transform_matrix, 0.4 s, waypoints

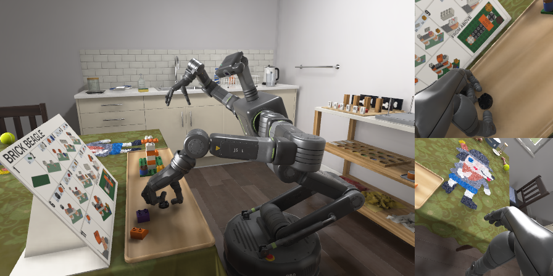R 474 -243 206, 0 0 -100, 100 0 0, 96, tips 15 -12 123, 21 106 124, 4 106 125, -13 107 122, -28 104 102. L 549 501 7, -1 -1 -100, -100 10 1, 26, tips 17 -18 107, 16 -75 108, 6 -43 74, -10 -40 66, -21 -39 60. Base. Camera 507 1195 403, -13 -96 -27, -99 14 -2
right matrix: 0.001 1.000 -0.003 0.474 1.000 -0.001 -0.002 -0.243 -0.002 -0.003 -1.000 0.206; gripper: 0.096; thumb: 0.015 -0.012 0.123; index: 0.021 0.106 0.124; middle: 0.004 0.106 0.125; ring: -0.013 0.107 0.122; little: -0.028 0.104 0.102
left matrix: -0.099 -0.995 -0.006 0.549 -0.995 0.099 -0.006 0.501 0.006 0.005 -1.000 0.007; gripper: 0.026; thumb: 0.017 -0.018 0.107; index: 0.016 -0.075 0.108; middle: 0.006 -0.043 0.074; ring: -0.010 -0.040 0.066; little: -0.021 -0.039 0.060
base: 0.000 0.000 0.000

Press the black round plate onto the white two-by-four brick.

right matrix: 0.001 1.000 -0.002 0.474 1.000 -0.001 -0.001 -0.242 -0.001 -0.002 -1.000 0.206
left matrix: -0.106 -0.994 -0.003 0.549 -0.994 0.106 -0.002 0.500 0.003 0.002 -1.000 0.002; thumb: 0.016 -0.018 0.107; index: 0.016 -0.075 0.107
